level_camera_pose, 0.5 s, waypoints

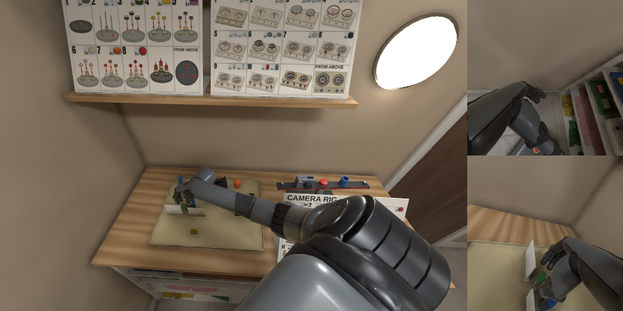R -234 717 466, -12 97 -19, -83 0 56, 35, tips 17 21 123, 26 72 125, 6 72 125, -13 40 67. L -358 931 -129, 41 60 69, 81 -59 3, 96, tips 17 13 122, 29 -106 123, 6 -107 125, -18 -107 121. Base. Head -40 42. Camera 1656, 0 67 74, 100 0 0
R442679366488597481417500556035t500500500i500500500m500500500r500500500 L411733218541560569581441503096t500500500i500500500m500500500r500500500 B500500500 E500500

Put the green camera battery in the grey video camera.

R442682366487597481417500556034t500500501m500501499r500500499 L411733218542560568581441503096
